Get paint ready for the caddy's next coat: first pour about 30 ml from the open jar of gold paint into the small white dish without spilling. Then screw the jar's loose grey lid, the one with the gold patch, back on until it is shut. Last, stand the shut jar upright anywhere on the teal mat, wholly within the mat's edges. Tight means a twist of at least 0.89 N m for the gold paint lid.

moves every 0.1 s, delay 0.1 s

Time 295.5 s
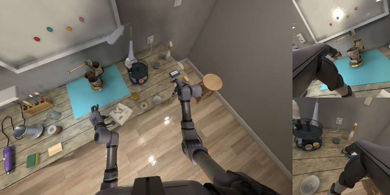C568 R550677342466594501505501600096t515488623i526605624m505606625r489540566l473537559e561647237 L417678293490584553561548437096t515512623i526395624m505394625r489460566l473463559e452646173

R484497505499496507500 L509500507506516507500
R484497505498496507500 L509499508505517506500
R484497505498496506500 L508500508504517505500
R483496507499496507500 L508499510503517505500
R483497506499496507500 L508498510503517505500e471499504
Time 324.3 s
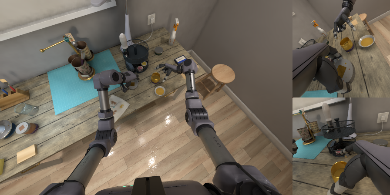C569 R529661359437572470451493587096t515488623i526606624m505606625r489540566l473538560e566628272 L478651333500600500433500426067t515494624i524413625m505411625r488457556l472460551e450640248

R499501477506485490500
R500502476506485491500
R500503476506486491500
R500502476506486490500
R500502476506486490500
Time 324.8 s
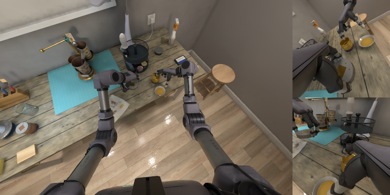C569 R530662346460585466429495570096t515488623i526606624m505606625r489540566l473538560e563633267 L478651333500600500433500426067t515494624i524413625m505411625r488457556l472460551e450640248

R499504477506486490500
R499509477506486491500
R499517481504489493500
R500527489502494496500
R501532496501497498500
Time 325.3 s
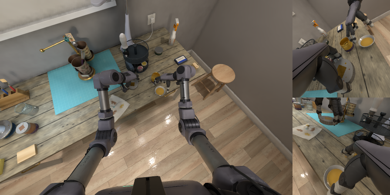C569 R530670336479592468416500554096t515488623i526606624m505606625r489540566l473538560e559637261 L478651333500600500433500426067t515494624i524413625m505411625r488457556l472460551e450639248

R500530499
R500524500
R500519500
R500512500
hold
